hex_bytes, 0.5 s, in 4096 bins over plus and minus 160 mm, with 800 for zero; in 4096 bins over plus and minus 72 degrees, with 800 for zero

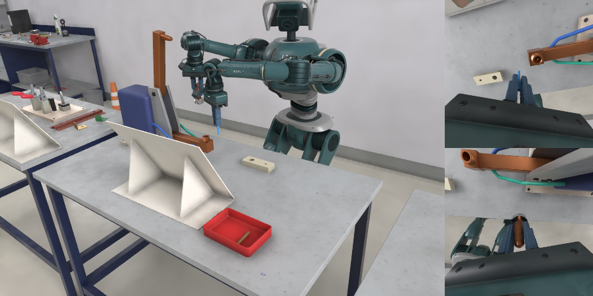R -135 473 1541, 0 100 0, -93 0 36, 19. L -54 527 1323, 1 100 1, -46 0 89, 7. Base. Camera 710, -3 44 90, 100 6 0

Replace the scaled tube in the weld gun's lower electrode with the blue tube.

800800800800800800FD99929DA8297FE808849FFF800800800
